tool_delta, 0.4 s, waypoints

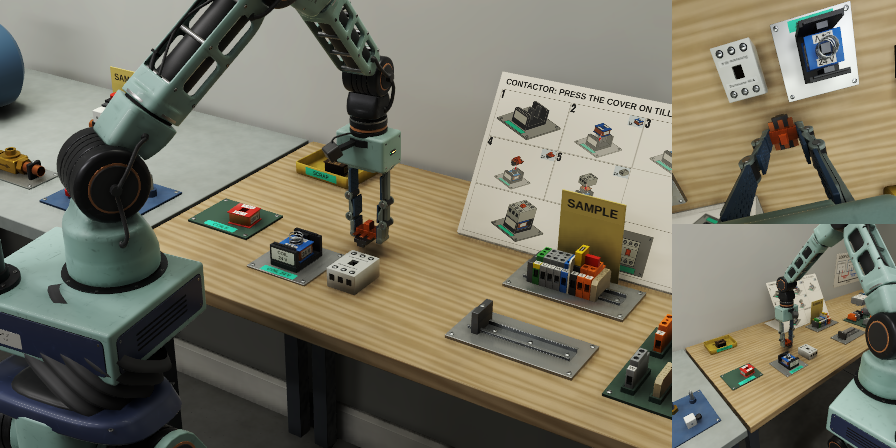R 43 885 1744, 0 100 0, -83 0 56, 41. Base. Camera 1713, -1 45 89, 100 2 0

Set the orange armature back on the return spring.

R552543459500500500490 B500500500
